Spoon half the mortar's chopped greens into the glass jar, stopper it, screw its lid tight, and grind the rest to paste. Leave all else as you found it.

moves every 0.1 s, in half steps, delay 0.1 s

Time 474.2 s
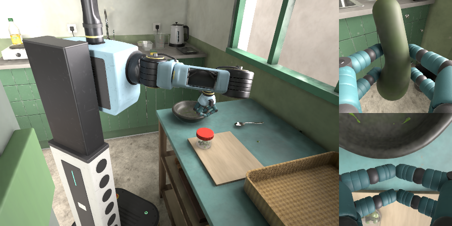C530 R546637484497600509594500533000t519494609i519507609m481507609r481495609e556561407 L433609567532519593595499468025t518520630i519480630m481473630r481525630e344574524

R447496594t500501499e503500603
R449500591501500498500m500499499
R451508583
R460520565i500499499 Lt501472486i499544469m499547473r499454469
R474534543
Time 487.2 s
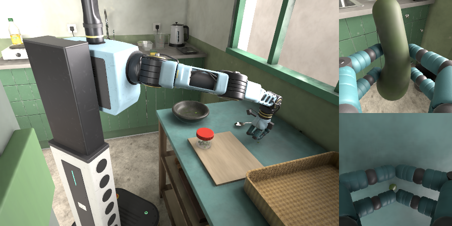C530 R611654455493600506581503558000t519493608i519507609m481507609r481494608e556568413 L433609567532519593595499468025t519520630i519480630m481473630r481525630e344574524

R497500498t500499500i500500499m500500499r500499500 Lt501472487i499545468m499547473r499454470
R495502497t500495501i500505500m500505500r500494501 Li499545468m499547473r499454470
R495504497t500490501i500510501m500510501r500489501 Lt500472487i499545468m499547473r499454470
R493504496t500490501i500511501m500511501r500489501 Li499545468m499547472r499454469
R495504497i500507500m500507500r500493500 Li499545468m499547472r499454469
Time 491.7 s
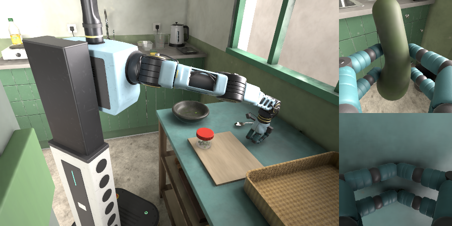C530 R610658453494600506582502557000t519496612i519507612m481509608r481496609e555570413 L433609567532519593595499468024t519520630i519480630m481473630r481525630e344574524

Rt500506495i500493494m500495498r500503497 Li499545468m499547473r499454470
Rt500507494i500490492m500492496r500506495 Li499545468m498547473r499454470
Rt500508493i500489491m500492495r500507494 Li499545468m498547473r499454470
Rt500508494m500493496r500507495 Li499545468m498547473r499454470
Li499545468m498547473r499454470
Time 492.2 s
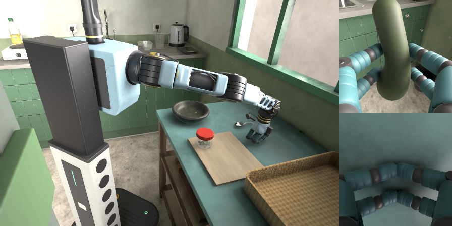C530 R610658453494600506582502557000t519496610i519506611m481507607r481497608e555570413 L433609567532519593595499468024t519520630i519480630m481473630r481525630e344574524

Li499545468m498547473r499454470
Li499545468m498547473r499454470
Li499545468m498547473r499454470
Li499545468m498547473r499454470
Li499545468m498547473r499454470
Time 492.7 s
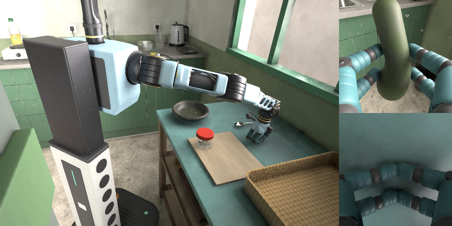C530 R610658453494600506582502557000t519496610i519506611m481507607r481497608e555570413 L433609567532519593595499468024t519520630i519480630m481473630r481525630e344574524

Li499545468m498547473r499454470
Li499545468m498547473r499454470
Li499545468m498547473r499454470
Li499545468m498547473r499454470
Li499545468m498547473r499454470
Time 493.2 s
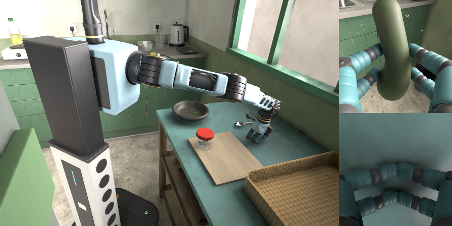C530 R610658453494600506582502557000t519496610i519506611m481507607r481497608e555570413 L433609567532519593595499468024t519520630i519480630m481473630r481525630e344574524

R498498499 Li499545468m498547473r499454470
R498490499 Li499545468m498547473r499454470
R498482499 Li499545468m498547473r499454470
R497476498 Li499545468m498547473r499454470
R497478498 Li499545468m498547473r499454470
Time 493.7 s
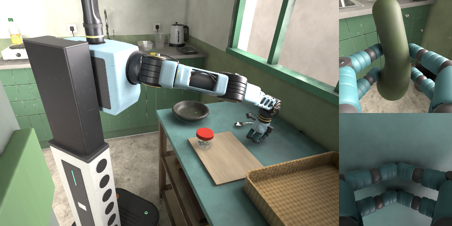C530 R610656453493600506582502557000t519496610i519506611m481507608r481497608e555569412 L433609568532519593595499468024t519520630i519480630m481473630r481525630e344574524

R498484496 Li499545468m498547473r499454470
Li499545468m498547473r499454470
Li499545468m498547473r499454470
Li499545468m498547473r499454470
Li499545468m498547473r499454470
